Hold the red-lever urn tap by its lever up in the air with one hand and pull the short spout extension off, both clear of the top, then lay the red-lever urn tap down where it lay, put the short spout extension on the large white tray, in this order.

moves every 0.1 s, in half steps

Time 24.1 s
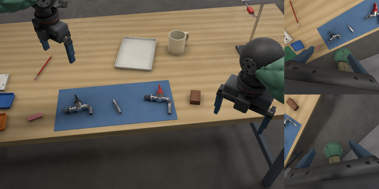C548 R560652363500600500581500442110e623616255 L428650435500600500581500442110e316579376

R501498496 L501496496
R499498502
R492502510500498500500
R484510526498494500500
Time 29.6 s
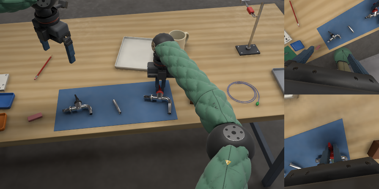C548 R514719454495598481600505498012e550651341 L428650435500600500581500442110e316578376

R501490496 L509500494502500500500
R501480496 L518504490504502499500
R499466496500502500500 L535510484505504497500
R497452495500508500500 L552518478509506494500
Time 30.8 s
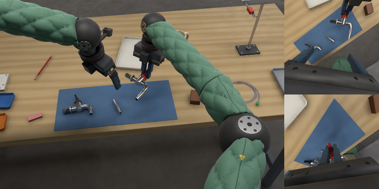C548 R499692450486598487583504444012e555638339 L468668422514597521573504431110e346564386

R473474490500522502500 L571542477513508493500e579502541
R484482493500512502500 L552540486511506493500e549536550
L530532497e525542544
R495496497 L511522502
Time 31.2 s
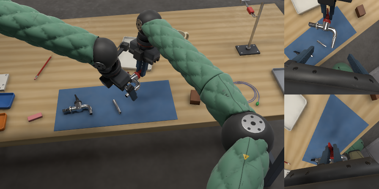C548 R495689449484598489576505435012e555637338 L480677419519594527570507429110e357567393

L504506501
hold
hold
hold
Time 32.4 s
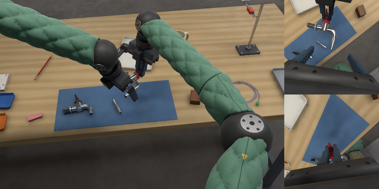C548 R494689449484598489576505435012e555637338 L480678419519594527570506429110e358567394

L501500498500500498460
L502506500500500498460
L505520505500500498460
L508534508500498498460
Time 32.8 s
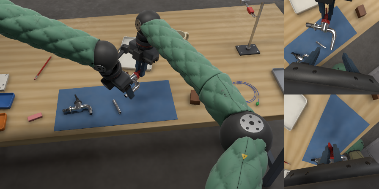C548 R494689449484598489576505435012e555637338 L480681420520594527570505429070e358568395

L511540510498498499462
L510536508
L507526504
L505518503
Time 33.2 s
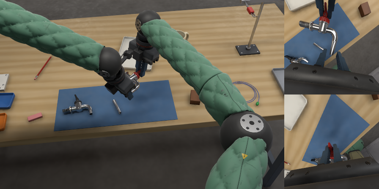C548 R494689449484598489576505435012e555637338 L482689423521594525570504429032e363571398

L502510500
hold
hold
L501496498500500500468
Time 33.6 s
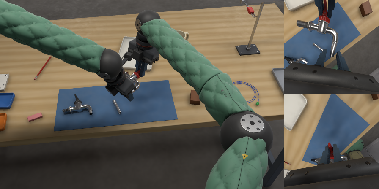C548 R494689449484598489576505435012e555637338 L482691423521594526570504429032e364572399

hold
hold
hold
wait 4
L501494496
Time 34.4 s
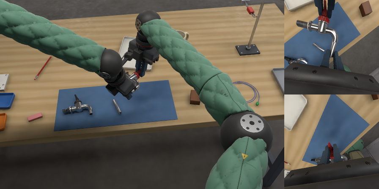C548 R494689449484598489576505435012e555637338 L483691423521595525570504429013e364572399

hold
hold
hold
L501496494505500503500e511512512
L499496494508502506500e515514513
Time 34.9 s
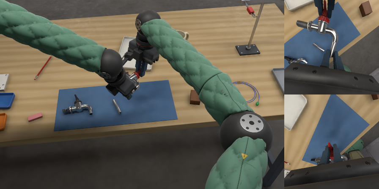C548 R494689449484598489576505435012e555637339 L483691423520594526571505429013e364572399

L496496493511502510500e519512512
L494496491511502512500e524510513
L493498489513502511500e526510513
L493498487513504513500e526510513
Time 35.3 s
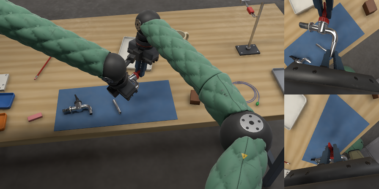C548 R494689449484598488576505435012e555637339 L482691423513593534569516430013e367572400

L492498485513502513500e526516514
L493496487511502512500e522514513
L493496487508502508500e519512512
L493496487506500507500e518506508
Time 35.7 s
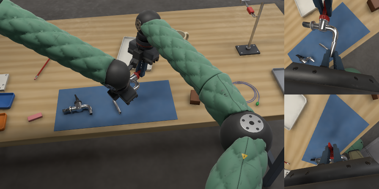C548 R494689449484598488576505436012e555637339 L480691422506591542567527431013e370573402

R500496498 L492498485505498505500
L493498487502498501500
L493496489500498500500
L491498490500496500500
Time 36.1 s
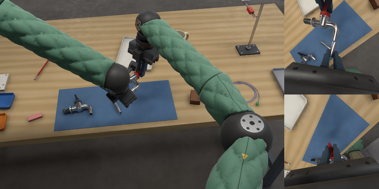C548 R494689449484598489576505435012e555637338 L479691419504590543567530432013e370573401

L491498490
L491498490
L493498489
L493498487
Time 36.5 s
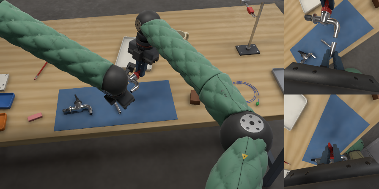C548 R494689449484598489576505435012e555637338 L477691418503590543568530433013e369572401

L494496491
L497496495
hold
hold
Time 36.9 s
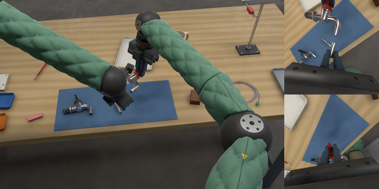C548 R494689449484598489576505435012e555637338 L476691417503590543568530433013e369572401

R508502498500494500500
R516508500500484500500
R531520501500470500500
R542532505500458500500
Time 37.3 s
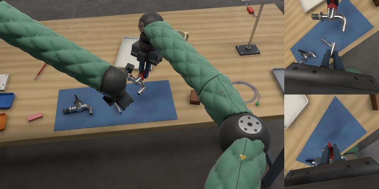C548 R499693450486598487585505448012e554638339 L476691417503590543568530433013e369572401

R549538507500452500500
R551542507500448500500
R548544505500450500500e463524519
R546550506500450500500
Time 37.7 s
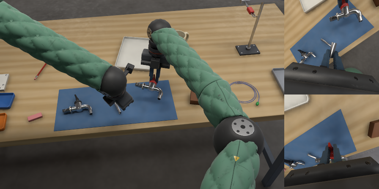C548 R509704452492598482598505483012e552643340 L476691417503590543568530433013e369573401

R536552504500464500500
R527554502500478498500
R516548500
R505536497500498500500
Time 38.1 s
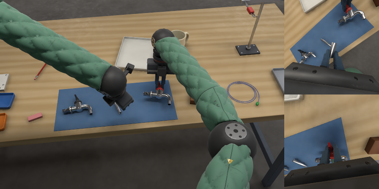C548 R514715454495598481600505498012e550649341 L476691417503590543568530433013e368573400

R503524495
R501516496
hold
hold
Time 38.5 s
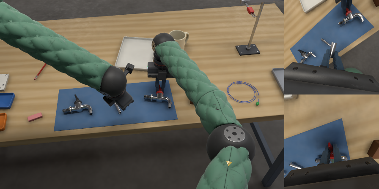C548 R514719453495598481600505498012e550652341 L476691417503590543568530433013e368573400

hold
hold
hold
R501494496
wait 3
R501496496500500500518 L501498506
R501494496 L502498516498498499500
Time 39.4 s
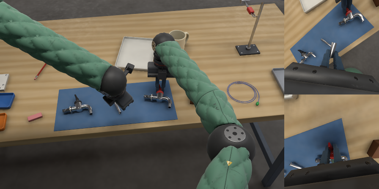C548 R515719453495598481600505498018e550652340 L476691418503590543568530433013e368573400

R501488498 L504500536496496499500
R500476500500500500540 L506500554493496497500
R503456503500500500540 L507502572491496496500
R507438503500500500540 L508504588489494496500
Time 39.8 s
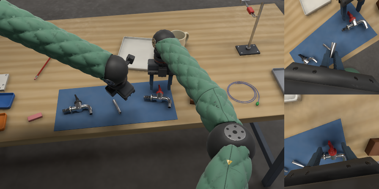C548 R515714454495598481600505498070e549649341 L477692429504592539571525434013e366576402

R519422494500500500540 L510504594489494496500
R535410482e510460498 L512504596488494494500e512546526
R551418463e535462484 L510502594488492494500e515552529
R558432449e550472476 L510502596489492496500
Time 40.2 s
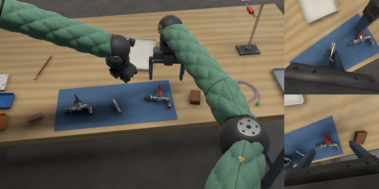C548 R522697451495598482600505498110e557640337 L479694450505595530575516436013e367583406

R556450448 L510504596489494496500
R549458456 L511504598488494494500
R532474470 L510504594490494494500
R520482479 L508506597490494494500
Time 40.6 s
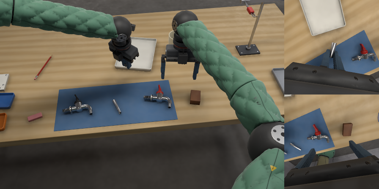C548 R532689443495598482600505498110e570636330 L481695472507598521578508438013e371591410

L509512592489494496500
R503494493 L509522590489494496500
L509540582493494497500
L507556566495496497500e572562528
